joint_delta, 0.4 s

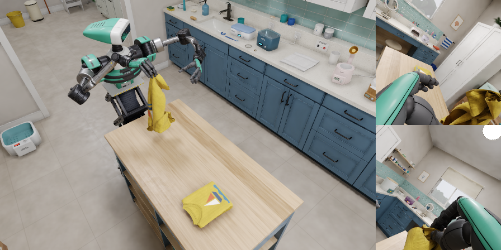R joints 97 37 -55 106 44 -58 44, 587 -25 470, 67 32 -67, 61 29 74, 0, tips 15 36 124, 22 50 126, 5 52 127, -13 47 121, -28 49 109. L joints 127 65 -113 91 163 -32 19, 591 177 381, 0 -97 -25, -100 0 0, 96, tips 15 9 124, 21 -102 125, 4 -104 125, -12 -103 122, -28 -103 103. Torso joints 259. Base. Camera 1639 -553 1200, -59 41 -69, 60 80 -5

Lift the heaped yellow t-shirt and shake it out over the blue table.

R487523516486590564419500t508547470i496471483m500484491r500500501l500500500 L469498544496473488514467t500484501i500515500m500516500r500517500l501514506 B500500500
